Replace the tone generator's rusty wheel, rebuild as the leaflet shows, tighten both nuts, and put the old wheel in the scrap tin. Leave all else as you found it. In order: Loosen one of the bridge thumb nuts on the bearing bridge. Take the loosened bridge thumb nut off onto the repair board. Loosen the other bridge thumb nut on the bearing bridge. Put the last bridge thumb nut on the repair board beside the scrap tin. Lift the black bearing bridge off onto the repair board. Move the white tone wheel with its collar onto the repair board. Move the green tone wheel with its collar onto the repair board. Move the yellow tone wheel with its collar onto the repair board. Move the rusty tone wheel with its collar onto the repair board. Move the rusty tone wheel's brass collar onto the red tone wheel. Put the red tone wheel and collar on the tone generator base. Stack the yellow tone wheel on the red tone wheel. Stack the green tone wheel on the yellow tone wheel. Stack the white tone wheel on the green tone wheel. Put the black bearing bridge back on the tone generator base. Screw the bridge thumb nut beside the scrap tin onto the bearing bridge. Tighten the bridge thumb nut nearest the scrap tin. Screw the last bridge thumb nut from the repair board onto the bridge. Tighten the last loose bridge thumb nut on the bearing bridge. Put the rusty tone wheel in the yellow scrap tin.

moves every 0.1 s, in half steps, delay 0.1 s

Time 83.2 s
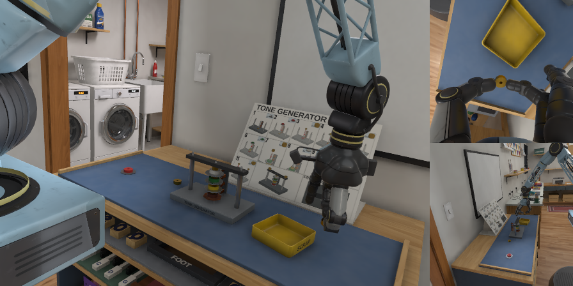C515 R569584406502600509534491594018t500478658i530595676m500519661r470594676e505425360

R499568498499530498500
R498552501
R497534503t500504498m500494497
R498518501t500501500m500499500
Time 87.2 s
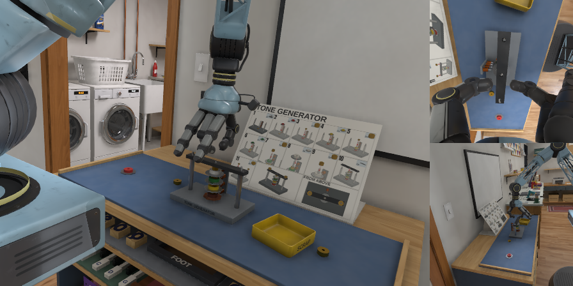C515 R506560456500600500443499418032t500471658i530625657m500527660r470624657e500422364

hold
hold
R500510498
R500522498
R500530500
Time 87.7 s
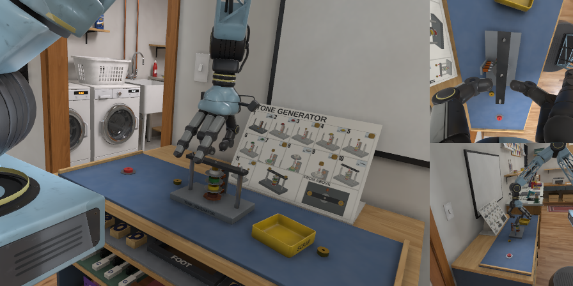C515 R507562456500600500443500418032t500471658i530625657m500527660r470624657e501423365

R498532500500500498500t500502500m500498500
R499526498t500505500m500495500
R500514500t500508500m500492500
Rt500511500m500490500
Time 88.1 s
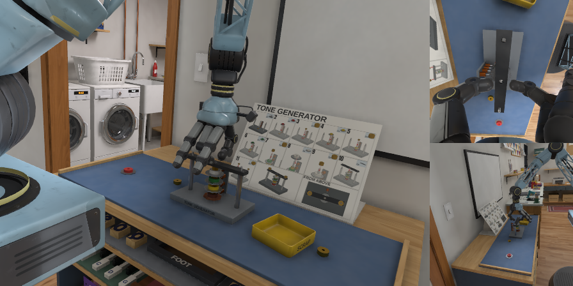C515 R506568456500600500443500418026t500474658i530625657m500524660r470624657e502424367

R500502500500502500500t500499499m500499499
Rt500501498i500496504m500495497r500496503
Rt500504496i500493506m500490494r500493506
Rt500507497i500493506m500488495r500492506
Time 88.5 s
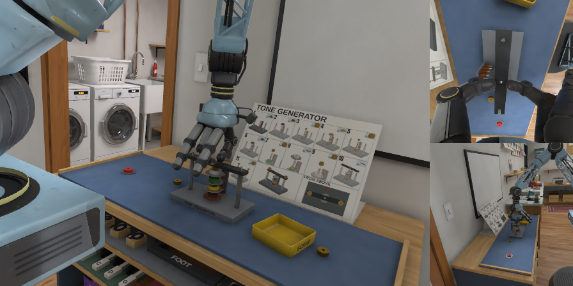C515 R506568456500600500442500418019t500477657i530623658m500519659r470622659e502424367

Rt500507497i500492506r500492506
R500498500t500508496i500492506m500487494r500492506
R500490500t500509496i500492506r500492505
R500476500i500492505m500487494r500492505
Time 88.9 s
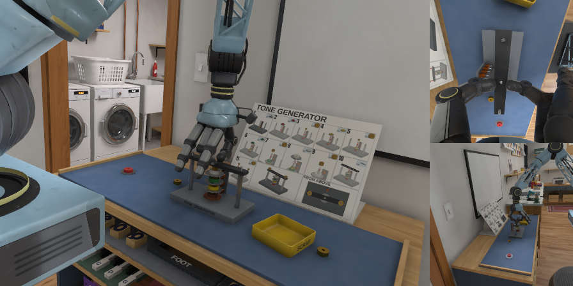C515 R506568456500600500442500418018t500477658i530613666m500519659r470612666e502424367

R500454498i500492505r500492505
R500440500i500493504r500492504
R494444500i500493504r500492504
R487458501i500494503r500493504
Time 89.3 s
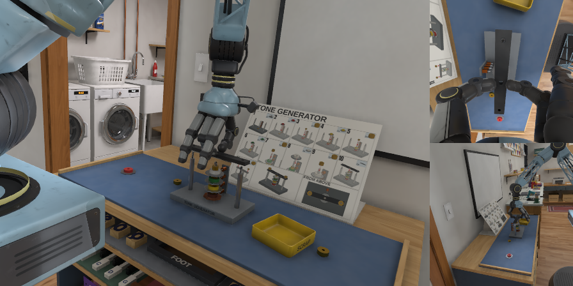C515 R506558456501600500442501418018t500478658i530604672m500519660r470602672e497419362

R472480503
R457500506i500496502r500495503
R438520507
R425530510
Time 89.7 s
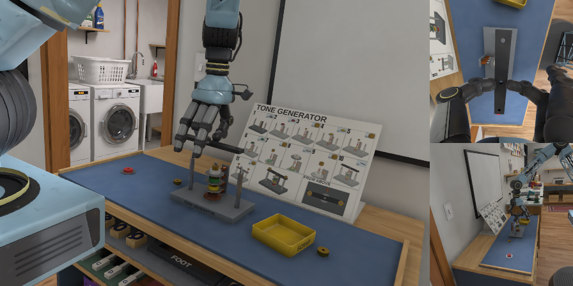C515 R499555457501600500442500418018t500478658i530598675m500519660r470596676e493417364

R411536511
R404538511
R403540511
R400540512
